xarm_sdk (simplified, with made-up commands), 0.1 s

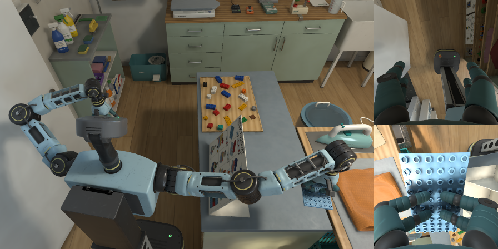R 128 -754 1171, 0 0 -100, 0 100 0, 14, tips 19 -16 109, 19 14 109, -19 15 109, -19 -15 109. L 363 193 1120, 0 0 -100, 0 -100 0, 112, tips 19 66 131, 19 -66 131, -19 -66 131, -19 66 131. Base. Camera -388 -388 2037, 65 14 -75, 18 -98 -3
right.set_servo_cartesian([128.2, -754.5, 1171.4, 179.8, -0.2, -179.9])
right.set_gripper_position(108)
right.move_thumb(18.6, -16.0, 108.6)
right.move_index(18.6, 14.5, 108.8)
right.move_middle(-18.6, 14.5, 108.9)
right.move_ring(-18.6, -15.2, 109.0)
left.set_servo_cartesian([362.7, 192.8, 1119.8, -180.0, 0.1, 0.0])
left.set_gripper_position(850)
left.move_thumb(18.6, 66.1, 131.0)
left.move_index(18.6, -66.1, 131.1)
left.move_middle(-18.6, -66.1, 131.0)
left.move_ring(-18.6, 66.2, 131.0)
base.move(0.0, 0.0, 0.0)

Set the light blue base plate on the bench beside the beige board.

right.set_servo_cartesian([128.1, -754.3, 1171.7, 179.8, -0.2, -179.9])
right.set_gripper_position(0)
right.move_thumb(18.6, -11.7, 106.2)
right.move_index(18.6, 7.5, 103.8)
right.move_middle(-18.6, 8.1, 104.7)
right.move_ring(-18.6, -7.9, 104.1)
left.set_servo_cartesian([362.7, 193.0, 1119.8, -180.0, 0.1, 0.0])
base.move(54.0, 1.8, 0.5)
